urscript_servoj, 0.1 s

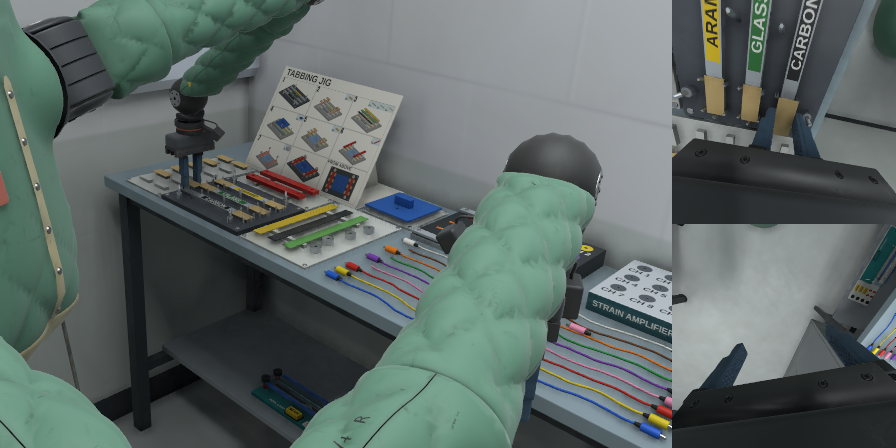R joints 82 30 -79 107 -95 98 -104, 721 -7 1072, 0 0 -100, 0 100 0, 110. L joints 119 56 104 101 -101 -51 -4, 1 939 872, 0 0 -100, -54 -84 0, 24. Torso joints 723. Base. Camera 637 -671 1500, -15 91 -39, 98 19 5
servoj([1.4375, 0.5237, -1.3820, 1.8590, -1.6520, 1.7144, -1.8234]) # right
rq_move(0) # right
servoj([2.0696, 0.9746, 1.8135, 1.7595, -1.7565, -0.8878, -0.0657]) # left
rq_move(199) # left
set_torso([0.723])
set_base([0.000, 0.000, 0.0000])

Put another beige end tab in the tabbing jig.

servoj([1.4380, 0.5226, -1.3822, 1.8592, -1.6520, 1.7150, -1.8221]) # right
servoj([2.0663, 0.9807, 1.8240, 1.7556, -1.7543, -0.8802, -0.0668]) # left
rq_move(213) # left
set_base([0.000, 0.000, 0.0001])
